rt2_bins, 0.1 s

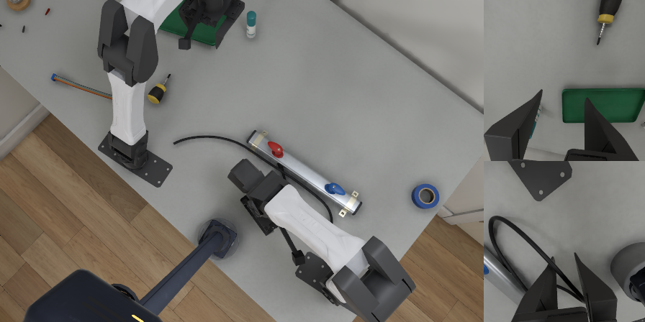R 105 -105 35, 0 -5 -100, -93 37 -2, 35. L 399 293 108, -1 0 -100, 0 100 0, 75. Camera 6 -72 1026, 18 13 -97, 53 -85 -1

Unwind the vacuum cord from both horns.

0 134 131 143 131 127 127 122 128 128 128 128 128 128 0
